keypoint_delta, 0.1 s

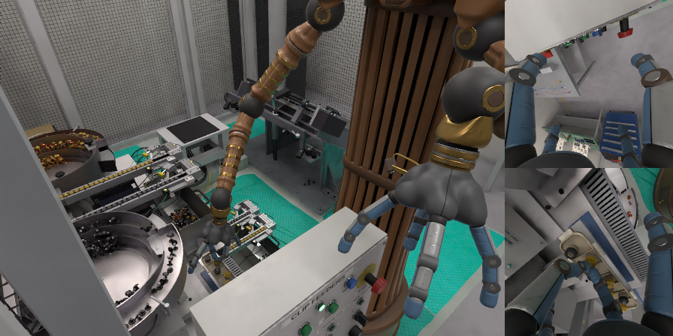R -199 1072 868, -16 97 -17, 71 -1 -70, 1, tips 0 -10 178, 128 0 171, 0 11 179, -128 0 171. L 241 458 336, -23 92 -33, 40 40 83, 195, tips 0 110 179, 110 0 179, 0 -110 179, -110 0 179. Base. Camera 1220, -3 58 81, 100 5 0

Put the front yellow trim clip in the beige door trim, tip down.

R499507500503499496497500503t500503498i500500500m500495497r500500500 L500500500500500500500500500i500500500 B500500500
